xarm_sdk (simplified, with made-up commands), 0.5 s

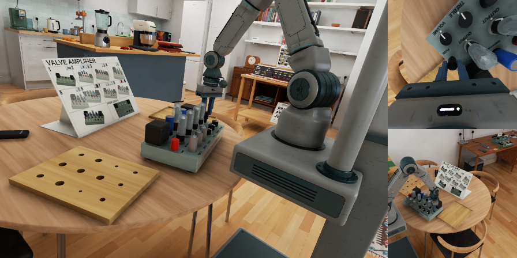R 463 -59 836, 0 0 -100, 29 96 0, 24. Base. Camera -99 772 1128, 56 -75 -35, -77 -63 13
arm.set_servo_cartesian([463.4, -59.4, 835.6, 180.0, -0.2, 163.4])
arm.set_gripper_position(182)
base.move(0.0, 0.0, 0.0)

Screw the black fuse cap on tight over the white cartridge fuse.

arm.set_servo_cartesian([463.3, -59.3, 833.8, 179.9, -0.2, 163.1])
arm.set_gripper_position(5)
base.move(0.2, 0.0, 0.0)
